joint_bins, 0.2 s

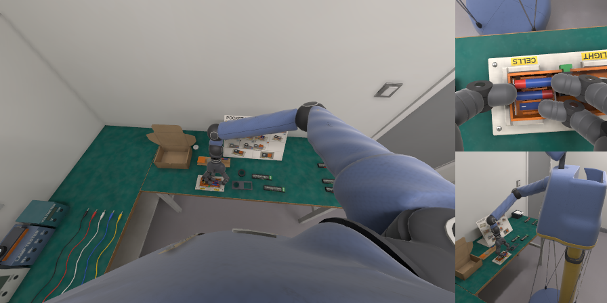R joints 66 19 -104 95 -72 -4 93, 518 31 27, -35 7 -93, 30 95 -4, 29, tips 0 -27 159, 15 30 161, -15 19 158. Torso joints 890. Base. Head -5 55. Camera 129 -11 935, 57 -5 -82, -9 -100 0

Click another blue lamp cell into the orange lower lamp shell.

132 127 122 129 133 131 130 25 128 128 128 128 128 128 128 128 128 128 128 128 128 128 128
